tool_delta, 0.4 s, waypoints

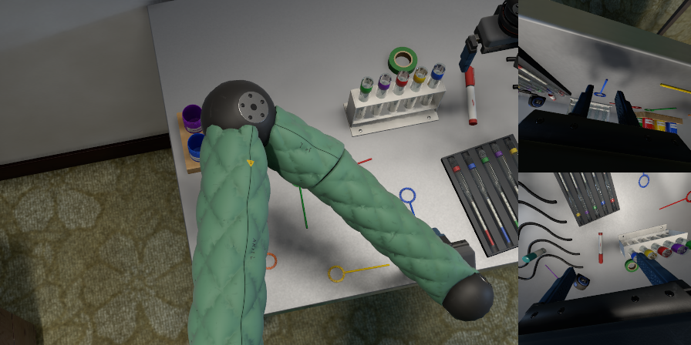R 415 1176 669, 0 100 0, -98 0 -20, 110. L 302 1389 390, -16 71 69, -97 0 -22, 40. Camera 1417, -1 93 36, 100 2 0

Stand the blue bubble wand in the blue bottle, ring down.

R501500500500500500500 L513498511500500500491
